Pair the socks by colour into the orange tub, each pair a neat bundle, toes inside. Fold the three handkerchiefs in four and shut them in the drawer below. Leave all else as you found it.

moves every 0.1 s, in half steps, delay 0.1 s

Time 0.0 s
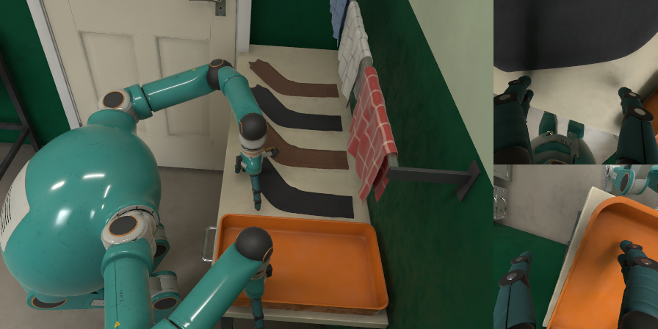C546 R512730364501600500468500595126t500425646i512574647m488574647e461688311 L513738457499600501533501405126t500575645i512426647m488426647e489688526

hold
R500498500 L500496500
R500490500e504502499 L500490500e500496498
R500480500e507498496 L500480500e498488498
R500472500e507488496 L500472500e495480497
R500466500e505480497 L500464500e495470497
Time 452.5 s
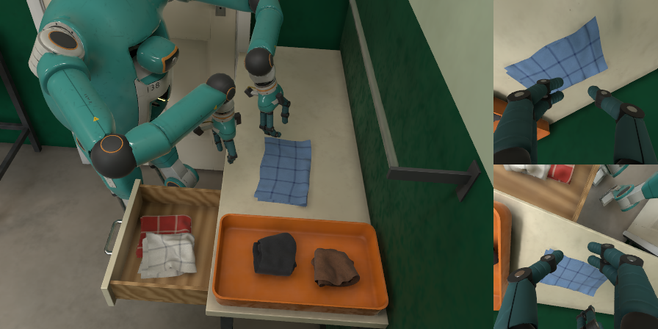C546 R496708458510599507468496595036t500473646i512526647m488526647e432657403 L534706481533595503561477575036t500527646i512474647m488474647e527644550

B519509424
B519509428
B518508433
B516507439
B514507445
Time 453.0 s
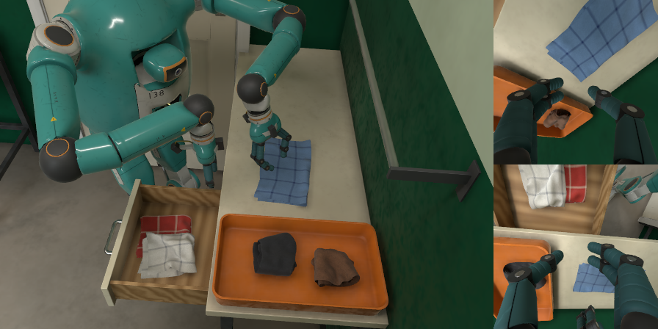C546 R485708437511599505496496600036t500473646i512526647m488526647e409657402 L528706449532595493580477556036t500527646i512474647m488474647e540644518

B512506452
B510505460
B508504468
B506503477
B504502487
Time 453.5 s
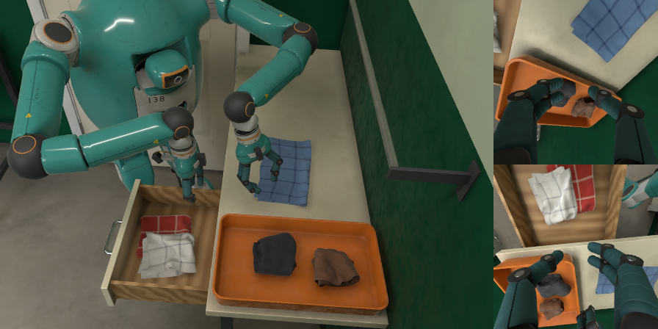C546 R475708426512599503511496599036t500473646i512526647m488526647e396657404 L520706431531595488588477542036t500527646i512474647m488474647e543644500

hold
hold
hold
hold
hold
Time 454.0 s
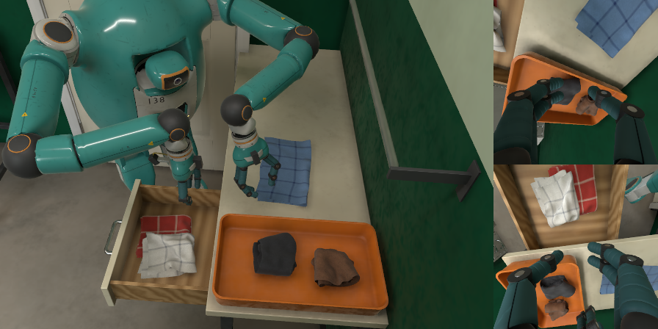C546 R475708425512599503513496599036t500473646i512526647m488526647e396657404 L520706430530595488588477541036t500527646i512474647m488474647e543644499

hold
E503512
E511538
E519570
E525593
E526597
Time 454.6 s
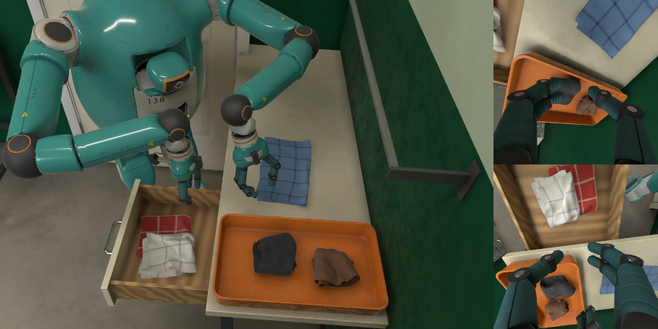C546 R475708425512599503513496599036t500473646i512526647m488526647e396657404 L520706430530595488588477541036t500527646i512474647m488474647e543644499

E521579
hold
hold
hold
hold
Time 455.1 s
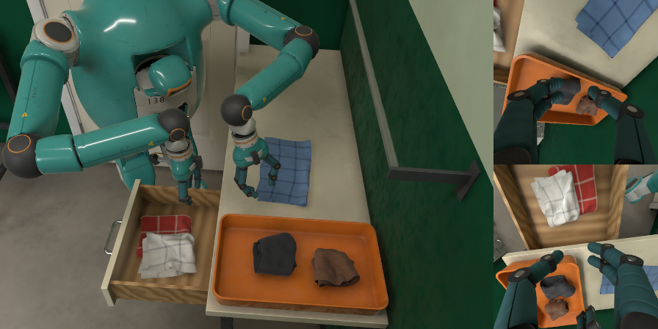C546 R475708425512599503513496599036t500473646i512526647m488526647e396657404 L520706430530594488588477541036t500527646i512474647m488474647e543644499

hold
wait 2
R513500513 L510500513500494503500
R526500528 L520500528500486506500
R541500544 L530500544499478510500
R551502554 L537502554500472514500
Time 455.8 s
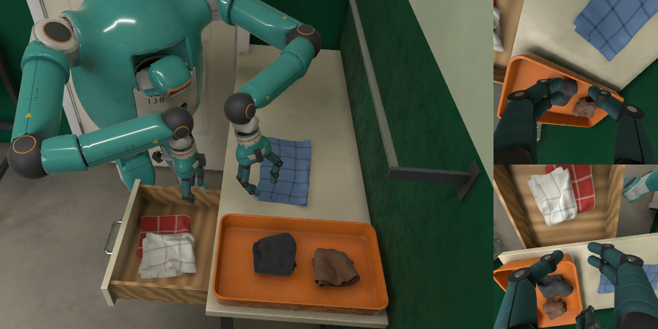C546 R479708429512599503513496599036t500473646i512526647m488526647e403658405 L522706434528595490586479547036t500527646i512474647m488474647e547645504

R554502559 L541504555500470514500
R554502556 L540504554500470514500
R554502556 L537504554500470514500
R552504555 L537506554500470514500
R552506555 L538508552500470514500
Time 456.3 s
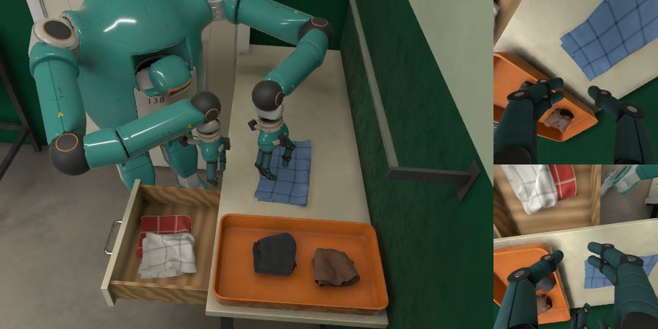C546 R495709447511599503513496599036t500473646i512526647m488526647e422660412 L534707451516599496569492572036t500527646i512474647m488474647e557647520

R551506554 L537508548500470514500
R551506554 L535510547500470514500e520498557
R550508552 L535510547500470514500
R550508552 L534512545500470514500
R550510549 L533514544500470514500
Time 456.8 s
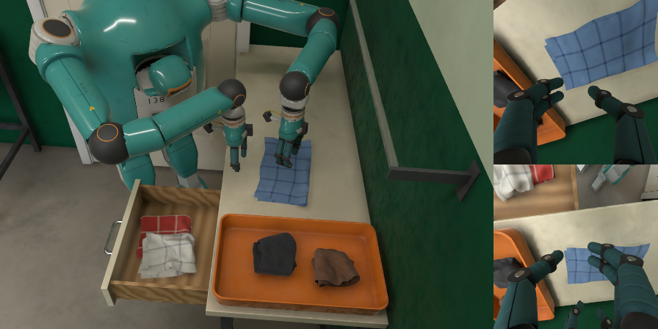C546 R508711460511599503513496599036t500473646i512526647m488526647e439661422 L542710463505600498548499588036t500527646i512474647m488474647e563647536

R550514549 L533518541501474513500
R550522549 L533526541500478511500
R548532548 L531538540499478510500
R545538545 L528546537499478510500
R540540542 L524548532500480508500
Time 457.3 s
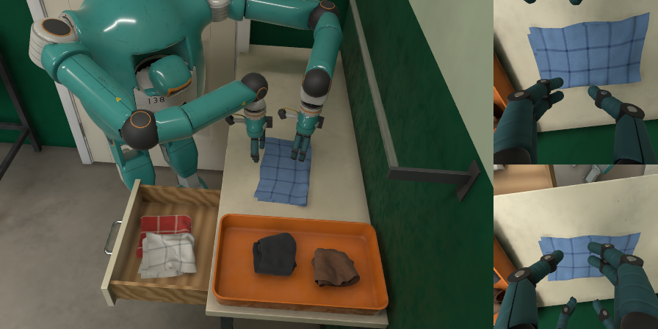C546 R521718474511599503513496599036t500473646i512526647m488526647e451663436 L551717474494600498525504597036t500527646i512474647m488474647e564650550

R534538534 L521544527501484507500
R526530525 L516536518500488506500
R517520517 L511526514500492503500
R510510510 L506512506500496503500
L501504501
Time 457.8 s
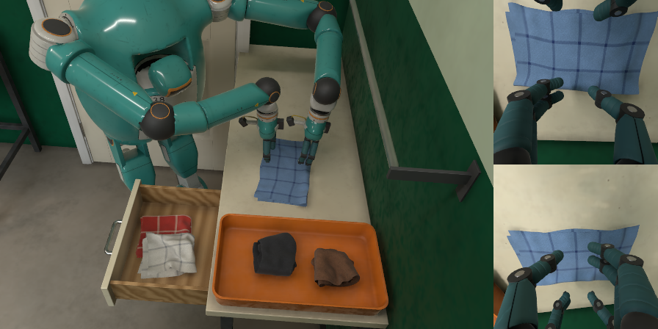C546 R529726481511599503513496599036t500473646i512526647m488526647e456666445 L555727480488599497513504599036t500527646i512474647m488474647e564653555

hold
hold
R500504500 L500504500
R501510499 L501512499
R501518499 L503520500
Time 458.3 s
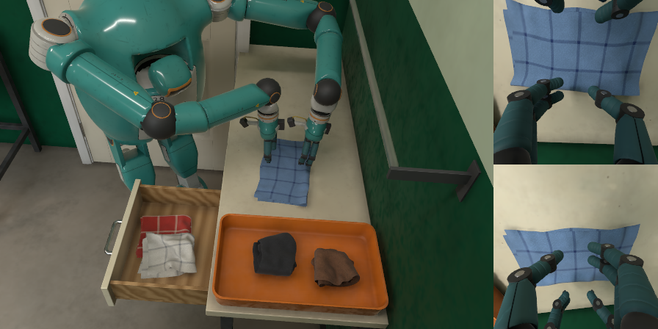C546 R529727481511599503513496599036t500473646i512526647m488526647e456666445 L556729480488599497513505599036t500527646i512474647m488474647e564654555

R504522499 L503524500
R504524499 L501526499
R501526499 L501526499
R501526499 L501526499
R501524501 L501524499
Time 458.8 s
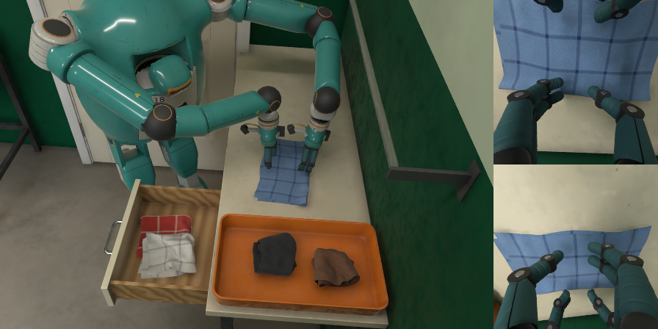C546 R530734481511599503513496599036t500473646i512526647m488526647e456669447 L556736480488599497513504599036t500527646i512474647m488474647e564658554

R500522500 L500522500
R500520500 L500520500e500504494
R500516500 L500516500
R500510500 L500510500
R500504500 L500504500
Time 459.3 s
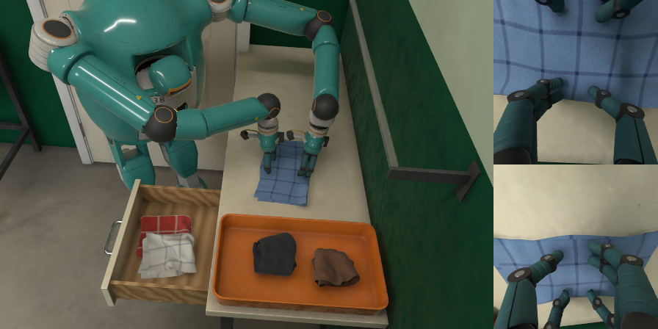C546 R530738481512599503513496599036t500473646i512526647m488526647e456672448 L556740480488599497513505599036t500527645i512474647m488474647e563659553

hold
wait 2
R500504500t500505500i500495500m500495500 L500504500t500495500i500505500m500505500
R500506500
Rt500505500i500495500m500495500 Li500505500m500505500
Rt500505500i500494500m500495500 Lt500495500i500505500m500505500
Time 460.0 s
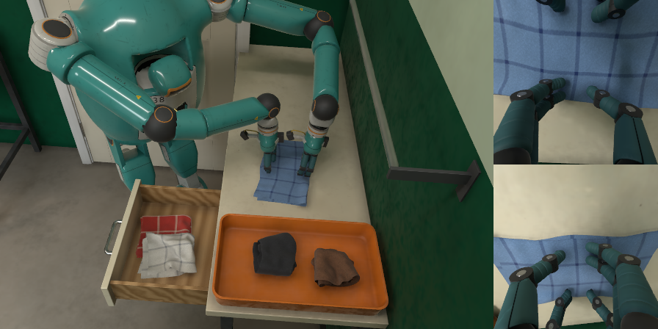C546 R530738481512599502513496599028t500477645i512521647m488521647e456672449 L556740480488599498513504599029t500524645i512478647m488479647e563660553

Rt500505500i500494500m500495500 L499504499t500495500i500505500m500505500
Rt500504500i500494500m500495500 Li500505500m500505500
Rt500504500i500494500m500495500 Lt500495500i500505500m500505500
Rt500504501i500494500m500495500 Lt500495500i500505500m500505500
Rt500504501i500494500m500495500 Lt500495500i500505500m500505500
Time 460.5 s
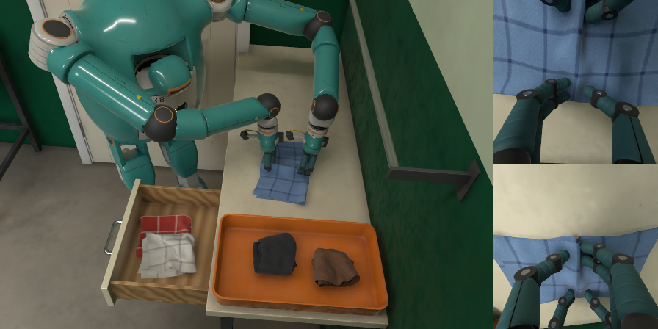C546 R530739481512599502513496599013t500483645i512513647m488514647e456672449 L556740480488599498513504599017t500519646i512485647m488485647e563660553

Rt500504500i500494500m500495500 Lt500495500i500505500m500505500
Rt500505500i500494500m500494500 Lt500495500i500505500m500505500
Rt500501500i500494500m500494500 Lt500495500i500505500m500505500
Ri500496500m500494500 Lt500494500i500505500m500506500
Ri500500499m500494500 L500506500t500494500i500506500m500506500
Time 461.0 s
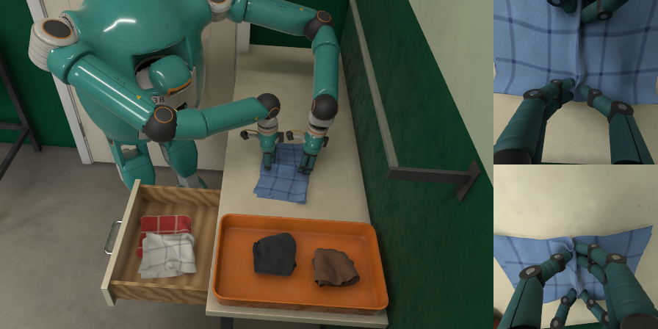C546 R530739481512599503513496599003t500486646i512506647m488506647e456672449 L556740480488599497513505599005t500514646i512492647m488491647e563660553

Ri500502500m500494500 L499506499t500498499i500506499m500506499
Rt500505498i500496499m500496498 Li500507499m500507499
Rt500513494i500489496m500491494 L500506500i500506499m500507499
Rt500521490i500484493m500486492 Lt500492497i500504497m500504498
Rt500522489i500483492m500484491 Lt500483493i500510494m500509495
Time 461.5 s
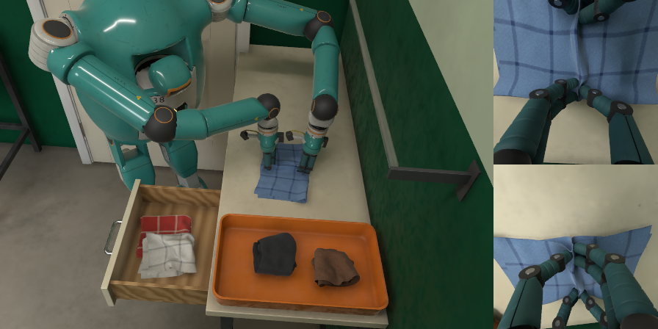C546 R530739481512599503513496599000t500488645i512504646m488504647e456672449 L556740480488599497513505599000t500514646i512496647m488496647e563660553

Ri500484492 Lt500476488i500515491m500514491
Lt500476488i500517491m500516492
hold
Lm500515492
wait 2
R500500497 L501500501
R500494497 L501496501
R499488499 L501488501
R500482500 L501482501
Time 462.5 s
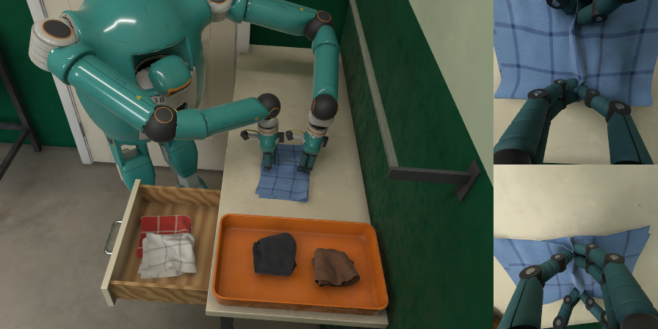C546 R530737481512599503513496599000t500488645i512504646m488504647e456671448 L556739480488599497513504599000t500510645i512498645m488497645e563659553

R500480500 L501480499
R500480500 L501482499
R500482500 L500484500
R500486500 L500484500
R499490501 L501488501
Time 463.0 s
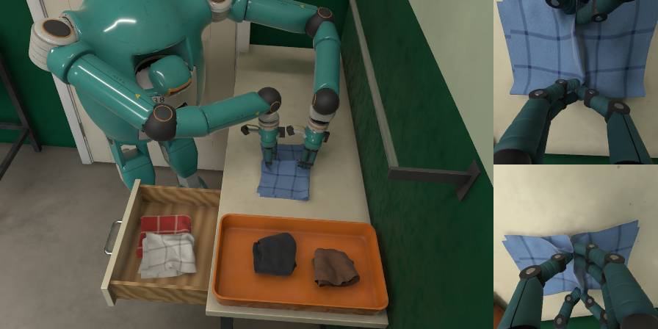C546 R530732481512599503513496599000t500488645i512504646m488504647e456669447 L556734480488599497513505599000t500510645i512498645m488498645e564656554

R499494501 L501494501
L500498500
R499500499
hold
hold
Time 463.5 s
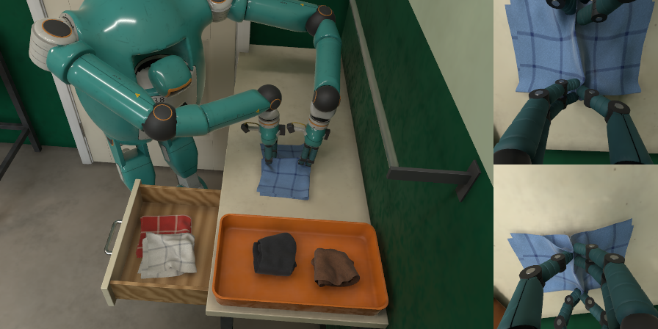C546 R530731481512599503513496599000t500488645i512504646m488504647e456668447 L556733480488599497513505599000t500510645i512498645m488498645e564656554

hold
hold
R500494500e501490496 L501494501
R500486500 L501486501
R500478500 L500478500
R500474500 L500474500
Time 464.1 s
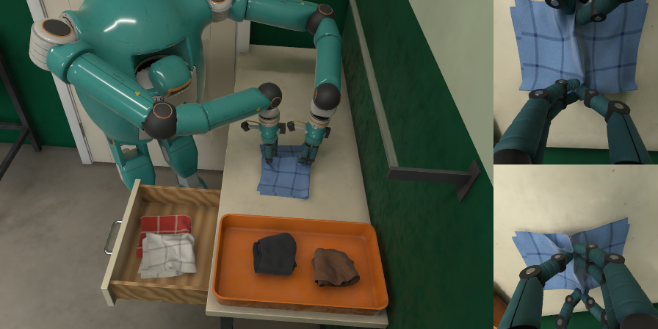C546 R530727481512599503513496599000t500488645i512504646m488504647e457666446 L556729480488599497513505599000t500510645i512498645m488498645e564655554

R499470499 L500470500
R499470499 L500470500
R500470500 L501470501
R500470500 L500470500
R500470500 L500470500
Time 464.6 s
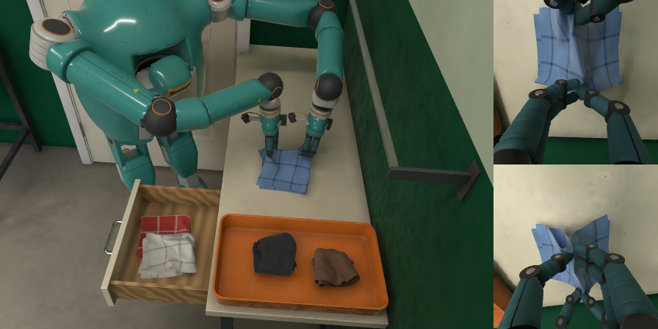C546 R530719481512599503513496599000t500488645i512504646m488504647e457662444 L555721480488599497513505599000t500510645i512498645m488498645e565651555

R500470500 L500470500
R500472500 L500472500
R499472499 L500472500
R499470499 L500470500500498500500
R497470497500498500500 L499470499
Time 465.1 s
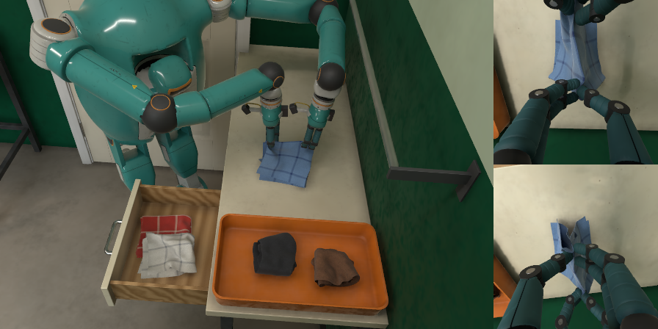C546 R530710481512599503513496599000t500488645i512504646m488504647e458658443 L555712480488599496512505599000t500510645i512498645m488498645e565647556

R497472497 L499472499
R496472496500498500500 L499472499501498499500
R496470496500498500500 L497470497
R496470496500498500500 L496470496500498500500e500480497
R496474496500498500500 L496474496
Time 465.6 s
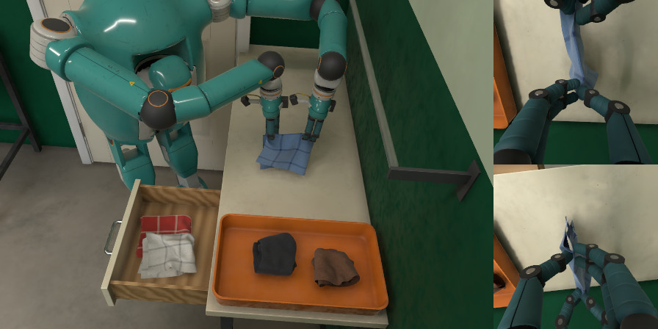C546 R529702480512599503510496599000t500488645i512504646m488504647e458654441 L555704479489599496510505599000t500510645i512498645m488498645e565643556

R497478494 L497478497
R497484494 L497484497
R497488497500498500500 L499488499500498500500
hold
hold
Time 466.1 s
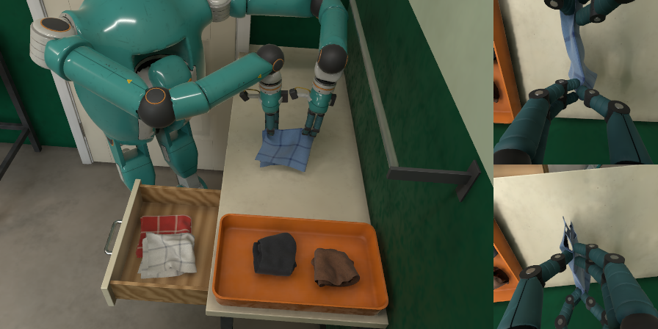C546 R528699479512599503509496599000t500488645i512504646m488504647e457652440 L554701479489599496509505599000t500510645i512498645m488498645e565641555

R500500500 L500500500
hold
hold
hold
hold
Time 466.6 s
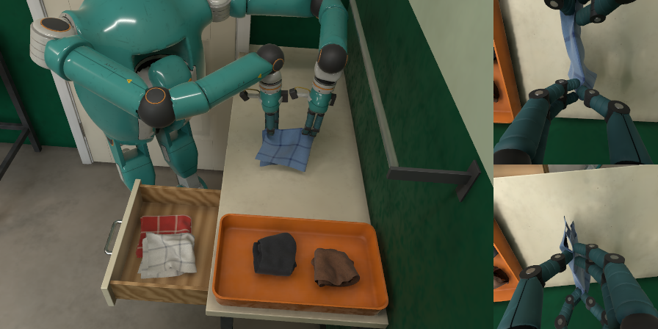C546 R528699479512599503509496599000t500488645i512504646m488504647e457652440 L554701479489599496509505599000t500510645i512498645m488498645e565641555

hold
hold
hold
hold
R499500499 L499500499
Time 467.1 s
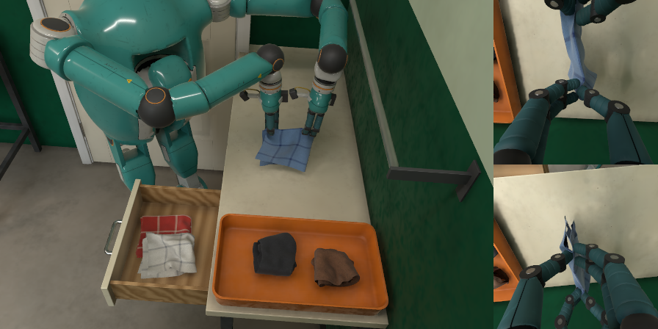C546 R528699479512599503509496599000t500488645i512504646m488504647e457652440 L554701478489599496509505599000t500510645i512498645m488498645e565641555

R491496489 L493496490
R484490476503500500500 L486490477503500500500
R474486463504500501500 L476486465506498500500
R467484453506498500500 L467482456506498500500
R462484451506498500500 L463484455504498499500
